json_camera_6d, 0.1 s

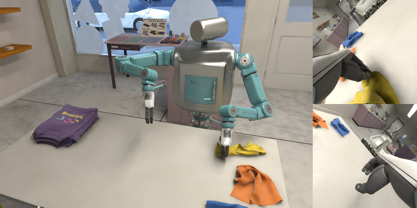R -27 73 1153, 4 88 48, -11 48 -87, 41, tips 15 19 124, 21 75 125, 4 75 126. L 340 257 1149, 4 88 48, 16 -48 86, 0, tips 15 -40 125, 21 -49 125, 4 -48 126. Base. Camera 1618, -4 -88 -48
{"right": {"position": [-0.027, 0.073, 1.153], "rotation": [0.993, 0.017, -0.120, -0.113, 0.479, -0.870], "gripper": 0.041, "thumb": [0.015, 0.019, 0.124], "index": [0.021, 0.075, 0.125], "middle": [0.004, 0.075, 0.126]}, "left": {"position": [0.340, 0.257, 1.149], "rotation": [-0.986, -0.047, 0.162, 0.164, -0.478, 0.863], "gripper": 0.000, "thumb": [0.015, -0.040, 0.125], "index": [0.021, -0.049, 0.125], "middle": [0.004, -0.048, 0.126]}, "base": [0.000, 0.000, 0.000]}

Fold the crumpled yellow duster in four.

{"right": {"position": [-0.027, 0.073, 1.153], "rotation": [0.993, 0.017, -0.119, -0.113, 0.479, -0.870], "gripper": 0.041, "thumb": [0.015, 0.019, 0.124], "index": [0.021, 0.075, 0.125], "middle": [0.004, 0.075, 0.126]}, "left": {"position": [0.340, 0.251, 1.146], "rotation": [-0.986, -0.046, 0.162, 0.165, -0.471, 0.867], "gripper": 0.000, "thumb": [0.020, -0.077, 0.106], "index": [0.018, -0.025, 0.113], "middle": [0.005, -0.034, 0.118]}, "base": [0.000, 0.000, 0.000]}
